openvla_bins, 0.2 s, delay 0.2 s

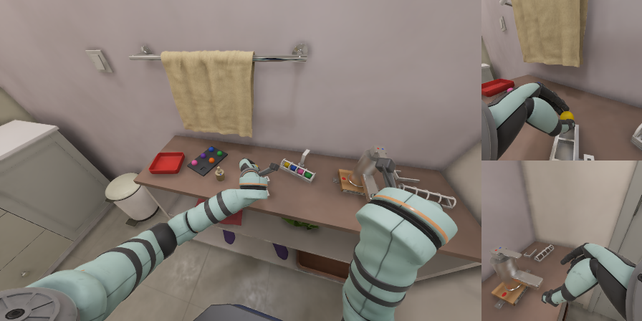R 342 88 358, 23 2 97, 96 17 -23, 40, tips 12 3 105, 13 75 105, 5 36 62. L 54 23 634, 46 7 89, 70 58 -41, 17, tips 13 -23 104, 17 -51 105, 3 -54 105. Base. Camera 520, -6 -71 -71

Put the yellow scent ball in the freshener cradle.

128 128 128 128 128 128 126 128 128 128 128 128 128 128 128 128 129 131 132 128 128 128 4 128 128 128 128 128 128 128 128 128 128 128 128
